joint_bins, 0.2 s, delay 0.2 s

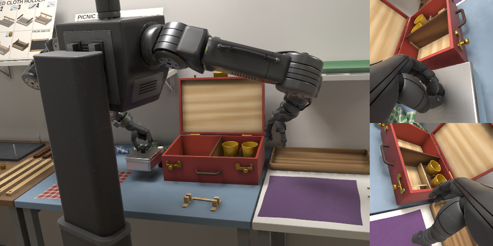R joints 49 69 -74 98 102 -41 -50, 459 -286 982, 0 0 -100, 47 88 0, 66, tips 13 0 104, 20 79 105, 5 78 106, -8 34 55, -18 33 50. L joints 12 72 -63 125 20 -31 34, 325 217 920, 0 0 -100, -77 64 0, 20, tips 13 -23 104, 20 -56 105, 5 -55 105, -9 -35 47, -18 -35 43. Torso joints 894. Base. Camera -725 -876 1468, 74 61 -29, 61 -78 -8

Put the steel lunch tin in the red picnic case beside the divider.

128 128 128 128 128 128 128 209 128 128 128 128 128 128 128 128 128 128 128 128 128 128 128 131 134 129 136 134 124 128 15 128 128 128 128 128 128 128 128 128 128 128 128 128 128 128 128 128 128 128
